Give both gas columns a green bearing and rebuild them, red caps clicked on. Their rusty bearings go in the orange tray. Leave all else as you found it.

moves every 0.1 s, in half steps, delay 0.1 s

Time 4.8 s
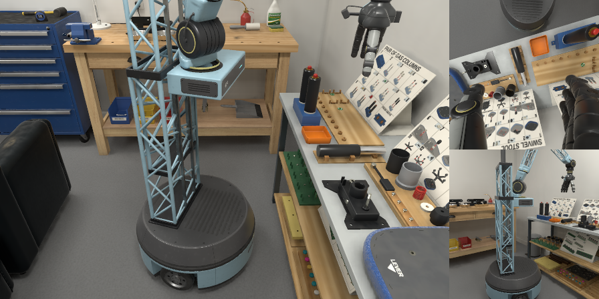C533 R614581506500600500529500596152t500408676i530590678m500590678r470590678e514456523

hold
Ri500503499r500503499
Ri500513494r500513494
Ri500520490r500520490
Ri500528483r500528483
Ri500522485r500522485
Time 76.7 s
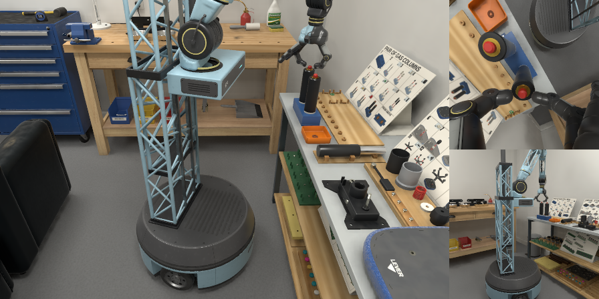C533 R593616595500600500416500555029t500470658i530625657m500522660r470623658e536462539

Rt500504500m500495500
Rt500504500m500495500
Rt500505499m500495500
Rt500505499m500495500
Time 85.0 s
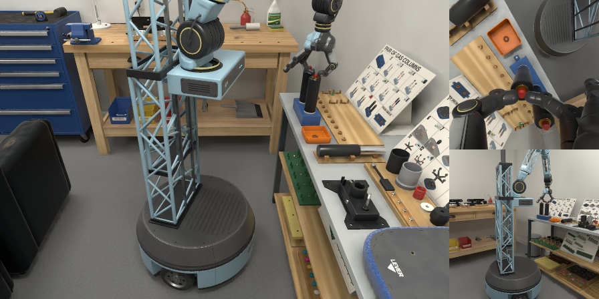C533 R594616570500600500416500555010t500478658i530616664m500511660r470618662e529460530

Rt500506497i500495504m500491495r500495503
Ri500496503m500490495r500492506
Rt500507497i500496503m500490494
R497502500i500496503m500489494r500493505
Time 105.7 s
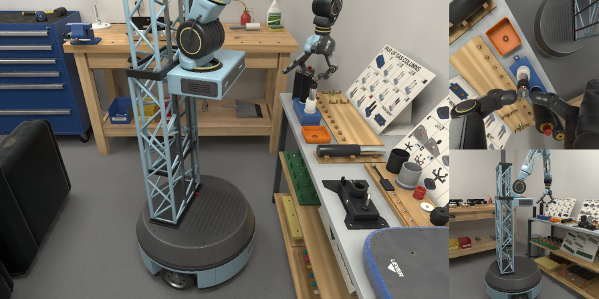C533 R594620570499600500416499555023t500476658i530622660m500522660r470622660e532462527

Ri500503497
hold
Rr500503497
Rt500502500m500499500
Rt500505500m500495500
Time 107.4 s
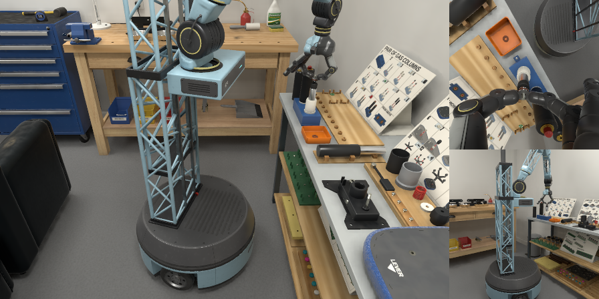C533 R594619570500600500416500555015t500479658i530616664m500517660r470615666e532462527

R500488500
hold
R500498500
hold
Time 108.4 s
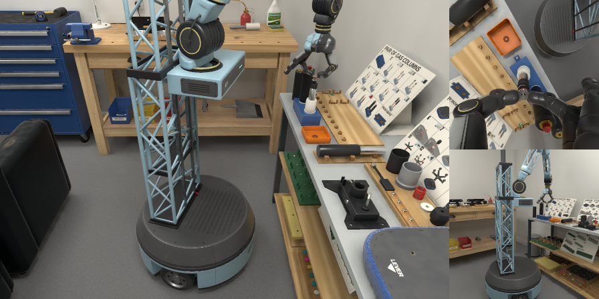C533 R594618570500600500416500555015t500479658i530614666m500517660r470618663e531462527

R500510500
hold
hold
hold
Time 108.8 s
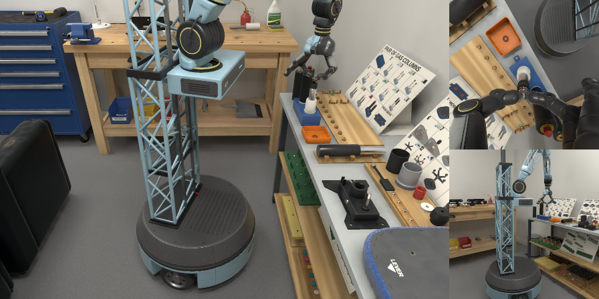C533 R594620570500600500416500555015t500479658i530614666m500517660r470618663e532462527

Rt500501500m500499500
Rt500500499m500499500
Rt500499500m500501500
hold
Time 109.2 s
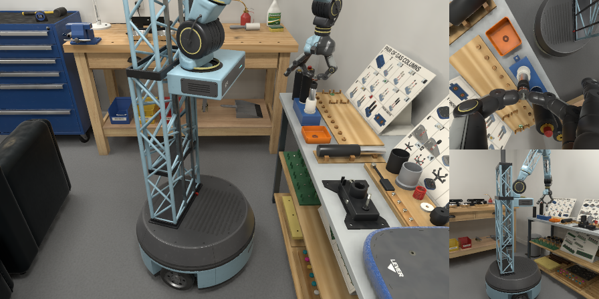C533 R594620570500600500416500555015t500479657i530614666m500517660r470618663e532462527

Rt500498500m500502500
Ri500506496m500503500r500503497
Ri500508494r500505496
Ri500508494m500502500
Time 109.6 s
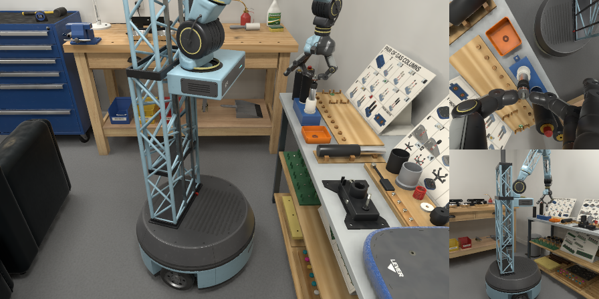C533 R594620570500600500416500555019t500477657i530619662m500520660r470618663e532462527

Ri500504496
Ri500504496r500505496
hold
hold
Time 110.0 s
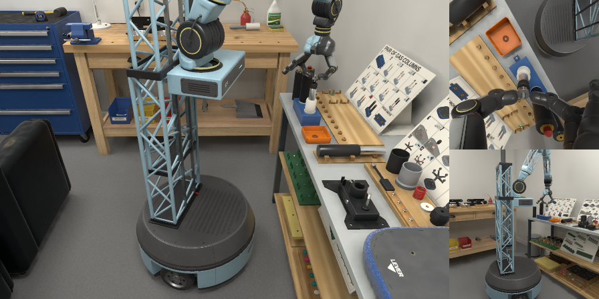C533 R594620570500600500416500555020t500477657i530624658m500521660r470623658e532462527

hold
Rt500503500m500497500
Rt500505500m500495500
hold
Rt500500501m500499500
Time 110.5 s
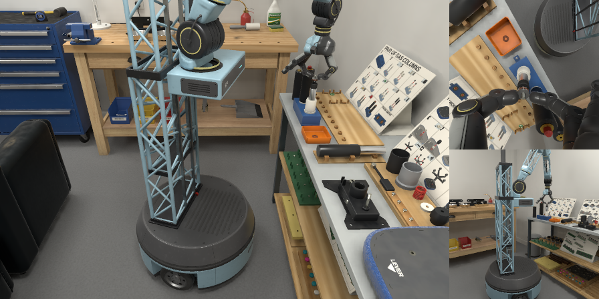C533 R594620570500600500416500555016t500479657i530624657m500519660r470624657e532462527

Rt500500499i500497502m500498498r500498502
Rt500500499i500494505r500496504
Rt500501499m500497499r500495504
Ri500496504m500498500r500496503
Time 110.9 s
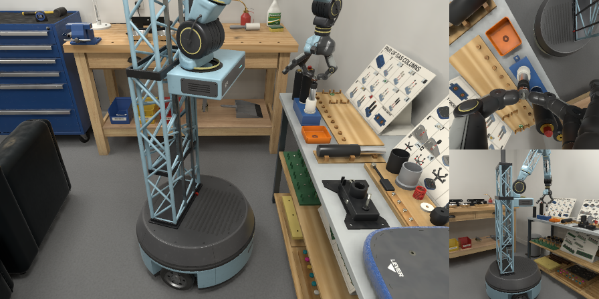C533 R594620570500600500416500555015t500479658i530621660m500517659r470622659e532462527

Ri500495504r500497503
Ri500495504r500495504
R500498500i500495503r500495504
R500492500m500498499r500498502
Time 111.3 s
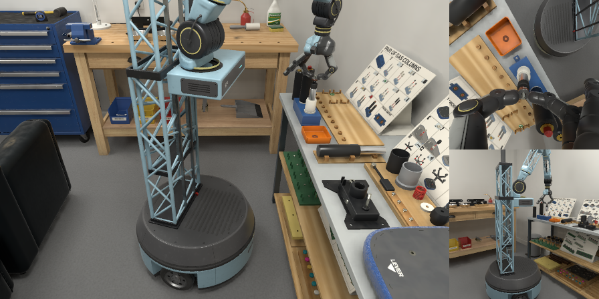C533 R594620570500600500416500555015t500479658i530615665m500517660r470617664e532462527

R500488500r500499501
R499488498
R500492500r500502498
R500496500
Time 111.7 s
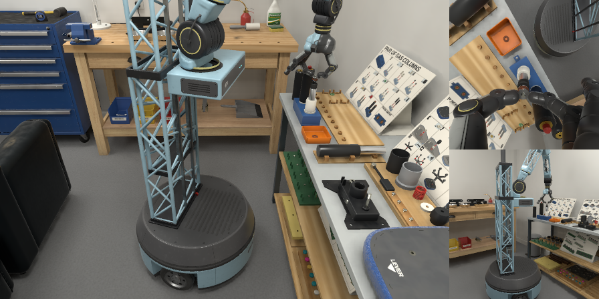C533 R594617570500600500416500555015t500479658i530613666m500517660r470615665e530461528

Rr500502499
Rr500498502
hold
R502492499r500499501
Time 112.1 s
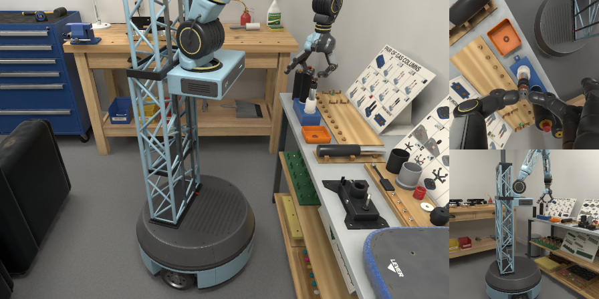C533 R594617570500600500416500555015t500479658i530613666m500517660r470617664e530461528

R502480499501502502500r500502498
R507470487501506502500
R518468468501514502500
R536474449501524502500
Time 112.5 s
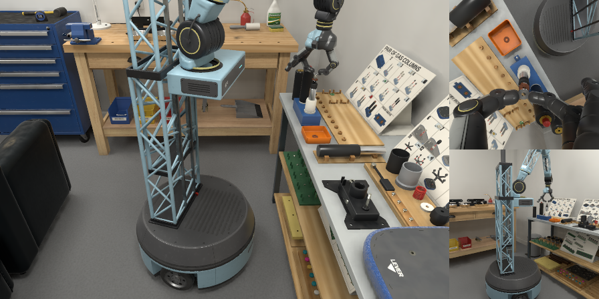C533 R595613569499600500417499556015t500479658i530613666m500517660r470615666e528460527

R553486438501534502500
R565508443501538502500
R569526461501540502500
R570548485501542502500
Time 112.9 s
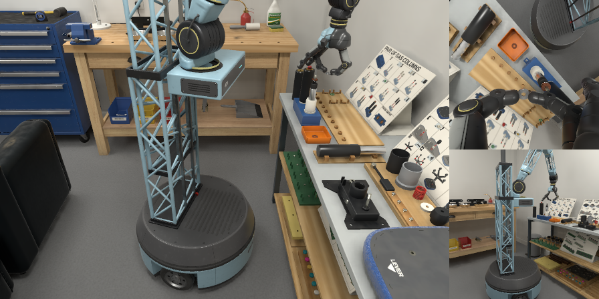C533 R607611557498600502435497576015t500479658i530613666m500517660r470613667e533464521

R569566507500544500500
R564580523500544500500
R553588535502540499500
R542592540502528499500
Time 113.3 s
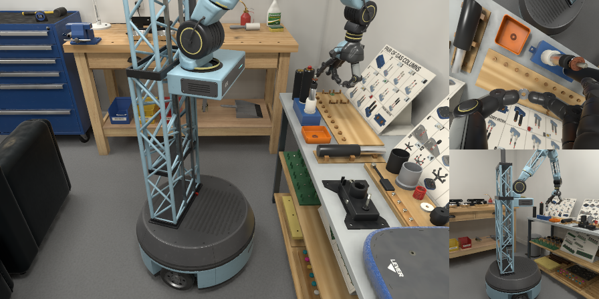C533 R620624558497600504459495591015t500479658i530613666m500517660r470613667e547472522

R535596541500514497500
R528600539500504497500
R520602535503498498500
R514598527
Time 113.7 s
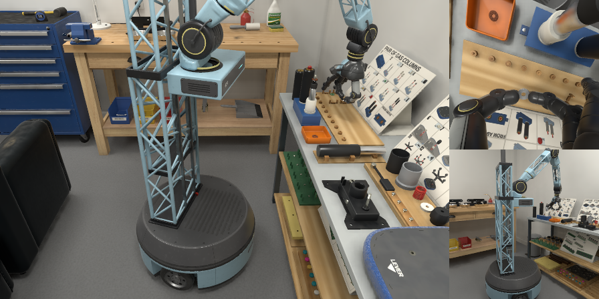C533 R628647567497600505472494596015t500479658i530613666m500517660r470613667e569489528

R508590519
R503572513
R499550506
R498532501
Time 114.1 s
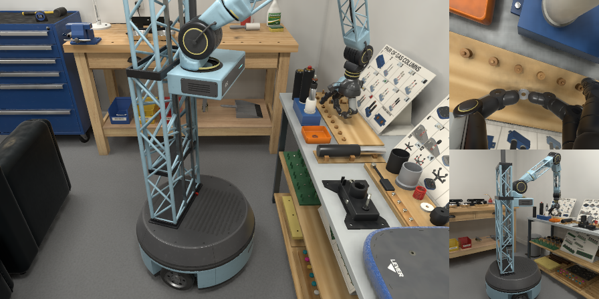C533 R630664571497600506471493595015t500479658i530613666m500517660r470613667e578499531

R498520501
R498514501
hold
hold
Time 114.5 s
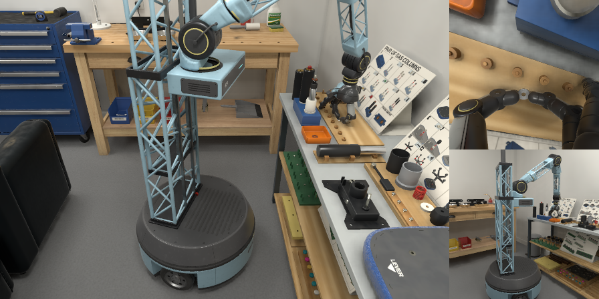C533 R630668571498600506471494595015t500479657i530613666m500518660r470613667e580501532

Rr500504497
Rt500501500m500499499r500501499
Rt500499500m500501500r500501500
hold
Rt500498500m500501500r500501499
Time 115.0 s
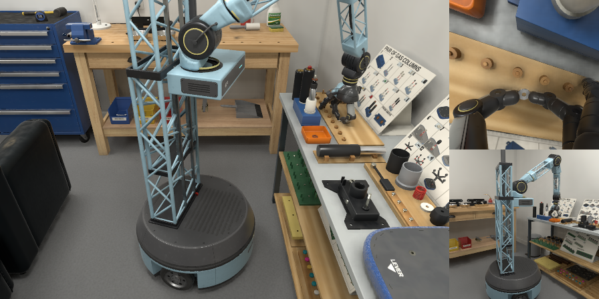C533 R630668570498600506471494595015t500480657i530613666m500518660r470613667e580501532

R497498500m500502500r500499501
R497484500498500501500t500495501m500504500r500497503
R497466500i500501500r500499501
R496438495499500498500t500498501i500506496r500507495
